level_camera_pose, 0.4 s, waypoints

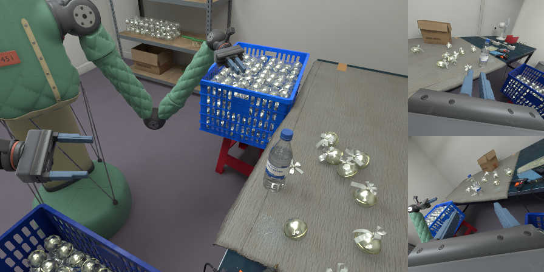R -271 409 418, 97 18 17, 10 33 -94, 80. L 140 406 883, 39 22 -90, -92 10 -37, 15. Camera 1380, 1 64 77, 100 -1 0
R432602355597518517510533406080 L535601471539522410408510463015

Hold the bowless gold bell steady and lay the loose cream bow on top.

R466613350595531510503524403080 L551614448530540413405508471015
